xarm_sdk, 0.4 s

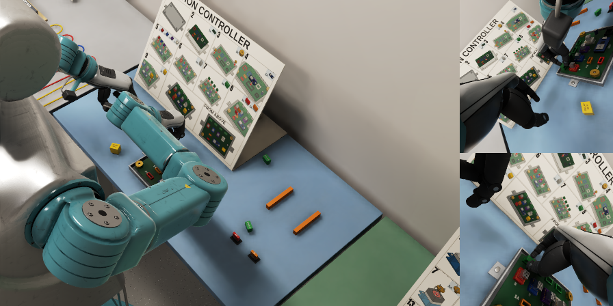R 425 113 842, 0 -4 -100, 100 0 0, 3, tips 15 34 124, 17 59 126, 7 45 62. L 383 258 881, 2 -1 -100, -92 40 -2, 18, tips 15 -23 124, 15 -70 125, 6 -43 74. Base. Camera -58 -648 1917, 42 47 -78, 76 -65 1
right.set_servo_cartesian([425.5, 112.7, 842.4, 179.7, 2.1, 90.1])
right.set_gripper_position(22)
right.move_thumb(15.1, 34.4, 124.0)
right.move_index(17.1, 59.1, 126.1)
right.move_middle(6.8, 44.8, 62.4)
left.set_servo_cartesian([383.2, 258.0, 880.5, -178.8, -0.2, -113.7])
left.set_gripper_position(161)
left.move_thumb(14.7, -23.4, 124.0)
left.move_index(14.9, -69.8, 125.5)
left.move_middle(6.5, -43.3, 73.9)
base.move(0.0, 0.0, 0.0)

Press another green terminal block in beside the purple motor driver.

right.set_servo_cartesian([427.9, 60.2, 867.5, 179.4, 0.4, 88.7])
right.set_gripper_position(143)
right.move_thumb(15.0, 24.6, 124.0)
right.move_index(16.0, 69.3, 125.5)
right.move_middle(6.8, 43.8, 69.1)
left.set_servo_cartesian([382.9, 257.9, 880.4, -178.8, -0.2, -113.7])
left.set_gripper_position(163)
left.move_thumb(14.9, -23.4, 124.0)
left.move_index(14.8, -69.5, 125.4)
left.move_middle(6.4, -43.4, 74.2)
